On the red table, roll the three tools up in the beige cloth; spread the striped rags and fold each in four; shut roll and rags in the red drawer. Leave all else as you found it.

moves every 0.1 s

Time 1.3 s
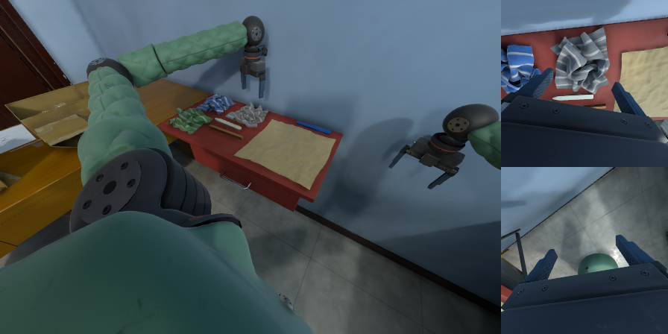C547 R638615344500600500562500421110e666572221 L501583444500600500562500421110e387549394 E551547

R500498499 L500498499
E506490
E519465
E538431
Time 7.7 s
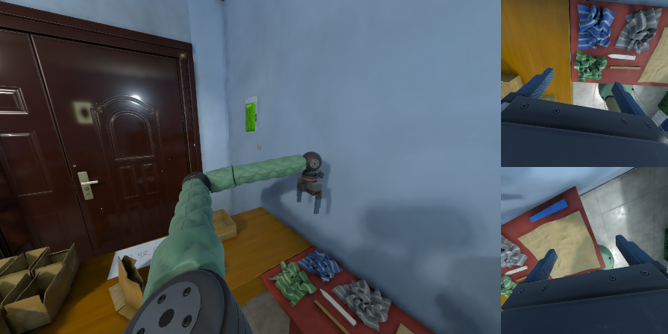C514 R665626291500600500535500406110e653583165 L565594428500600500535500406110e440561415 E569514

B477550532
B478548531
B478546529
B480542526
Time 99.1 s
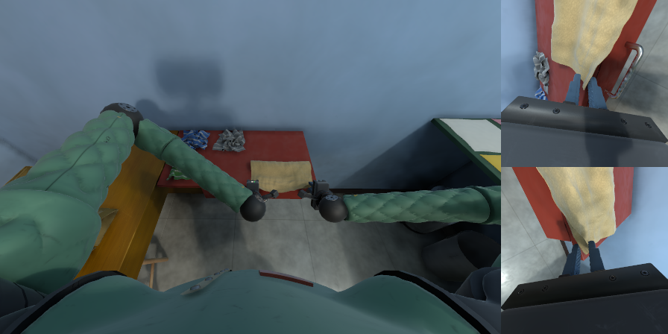C551 R566664353502562579501421561017e678582285 L500664355502561579498579439016e396582362 E500552

hold
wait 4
R500495493500500500503 L499494493500500499503
R500490487500500500508 L498490486500500499508
R499484484498500500500e505491494 L496484482499499498500
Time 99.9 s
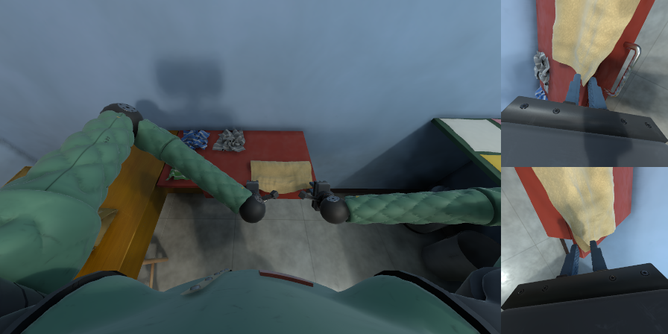C551 R567663350502562579501421562025e679581283 L500663352502562579499579438021e395582362 E500552

R498481485496499500505e503487497 L495481484497497495506
R496482493493500500500e502487503 L492481491495494492500
R493484501490500500504 L490484497493492489504
R489485508489500500500 L488485501493492488500
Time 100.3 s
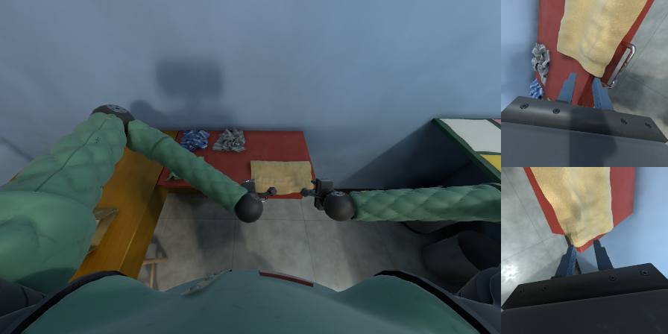C551 R565656348502569572502428569034e680576284 L497655348503567574512574434031e387582360 E500552

R488486509489500500505 L487487503493492488504e466496486
R486487511489500500500 L487487503493492487500e465496484
R485488512490500500505 L486487504493492487504e464495482
R484489514490500500500 L486488504492492488500
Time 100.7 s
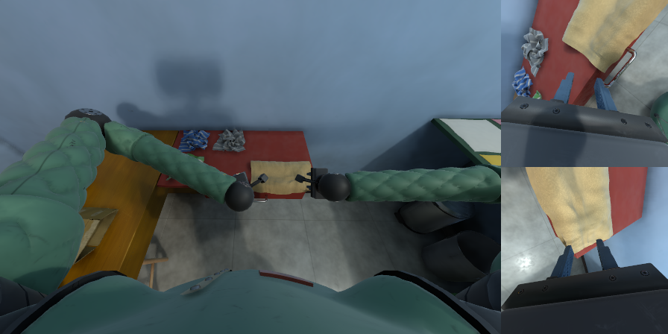C551 R560651352501579561502439579044e677572292 L492651350507573568532562429039e373581353 E500552

R484490515489500500504 L486488505492492488504
R484492515489500500500 L486490506493492488500
R484494514489500500504 L487491507493492488504
R485496514489500500500 L489492506491493488500
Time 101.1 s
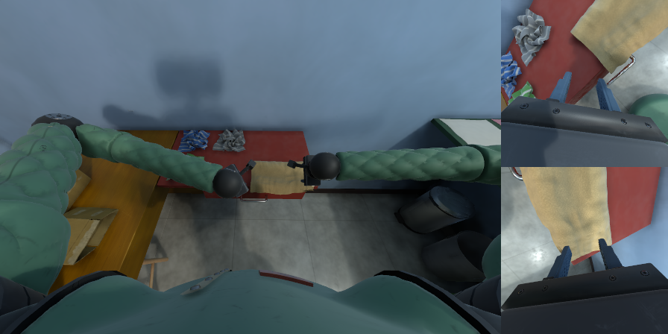C551 R554648359501588548502452588052e672570303 L487647353513579560550547427047e359580345 E500552

R487498513490500500504 L491493506490494488504
R487499514490500500500 L491493508489495488500e473490480
R487500514490500500503 L492493510489496489504
R488500514490500500500 L492493513489496489500
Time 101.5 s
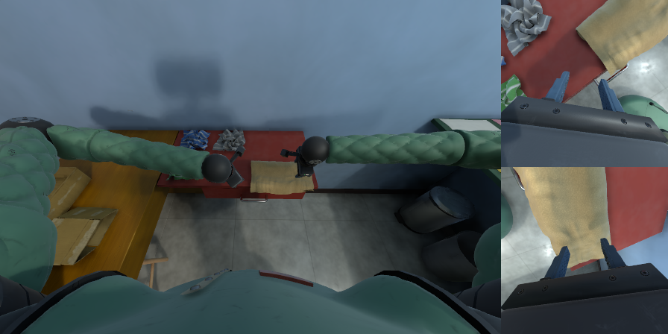C551 R549648365501594534502466594059e667568312 L484644356522585548562526426055e348577337 E500552

R488501514490500500503 L493494514488496489504
R488501515490500500500e482497523 L493493516488497489500
R488501515490500500504e481497523 L494493518488497489504
R488502516490500500500e481500522 L494494520488496489500
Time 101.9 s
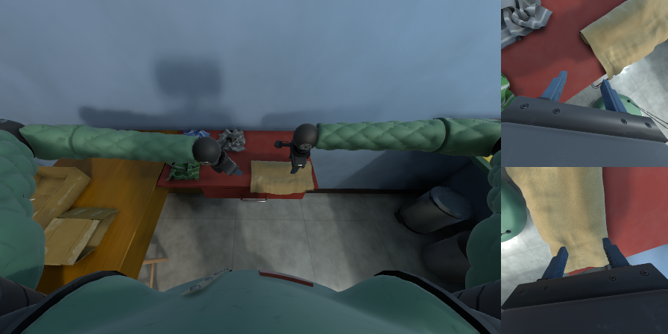C551 R545649371501598520502480598066e661566321 L481642363533588535568503427063e340573330 E500552

R488503517490500500503e480502522 L495494521488496489504
R489505517491500500500e480503521 L495495522488497489500
R489506516491500500500 L496495523489497489500
R491505513492500500500 L497496519491497491500
